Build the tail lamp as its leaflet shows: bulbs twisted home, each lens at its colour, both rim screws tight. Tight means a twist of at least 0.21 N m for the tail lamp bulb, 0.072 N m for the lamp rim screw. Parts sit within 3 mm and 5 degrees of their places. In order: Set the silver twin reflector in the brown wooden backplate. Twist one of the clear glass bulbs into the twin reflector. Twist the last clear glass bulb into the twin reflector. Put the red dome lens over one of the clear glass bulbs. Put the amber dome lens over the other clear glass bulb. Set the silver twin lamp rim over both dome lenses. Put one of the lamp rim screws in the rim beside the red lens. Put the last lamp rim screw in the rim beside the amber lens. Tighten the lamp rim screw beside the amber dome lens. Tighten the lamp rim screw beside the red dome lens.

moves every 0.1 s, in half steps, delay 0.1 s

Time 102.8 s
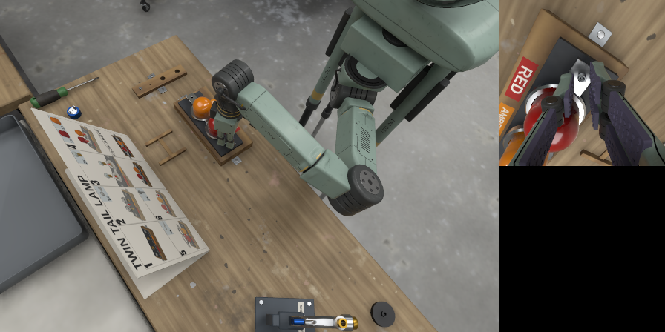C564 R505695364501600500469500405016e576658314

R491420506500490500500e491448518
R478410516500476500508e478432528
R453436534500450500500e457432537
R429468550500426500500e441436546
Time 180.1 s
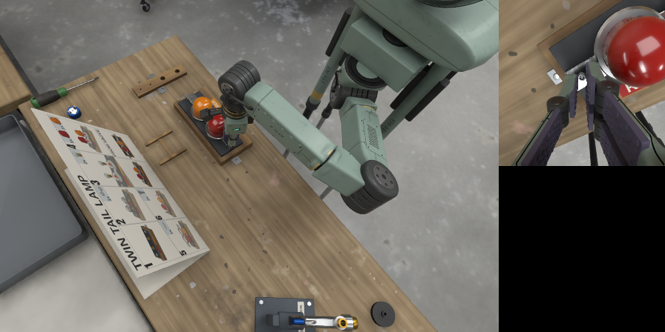C564 R508694363500600500499500600008e581654314

R497500494500622500500e500500500
R495500495500622500500e503488504
R495500495500624500500e498494502
R493500497500624500500e496494503
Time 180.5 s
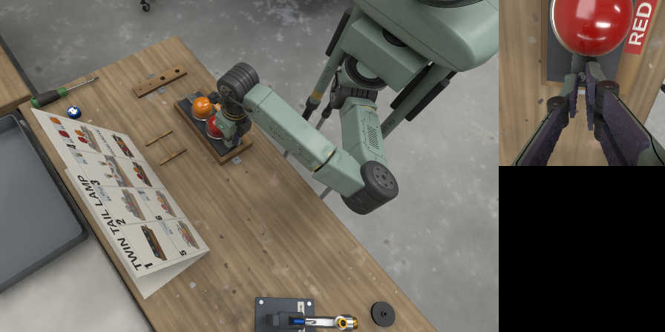C564 R507694362500600500577500564008e582653315

R493500497500624500500e494500501
R494500499500622500500e494498501
R494500501500622502500e496496503
R494500501500624502500e494502501
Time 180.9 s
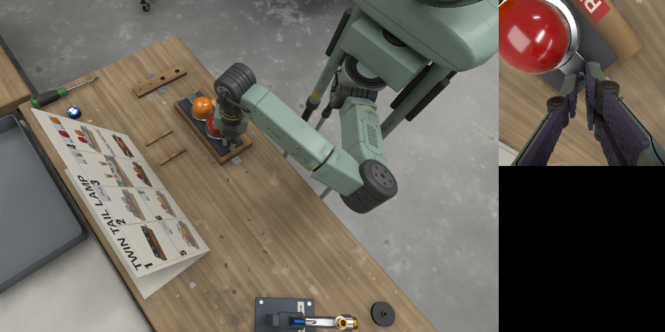C564 R506694362501600500598499479008e580653315

R494500503500622500500e494494503
R495500505498622500500e490500502
R497500505500622502500e492498503
R497500507500624502500e492510499
